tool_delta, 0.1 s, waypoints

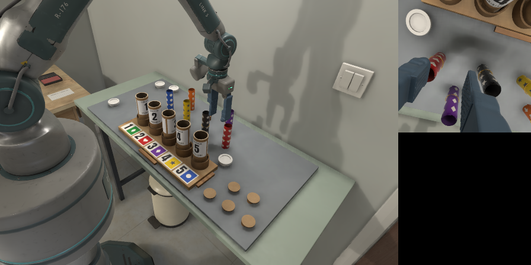R 70 512 743, -1 100 0, -69 0 72, 45. Base. Camera 667, 2 63 77, 100 -3 0

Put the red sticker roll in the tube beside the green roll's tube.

R482463507501500501500 B500500500
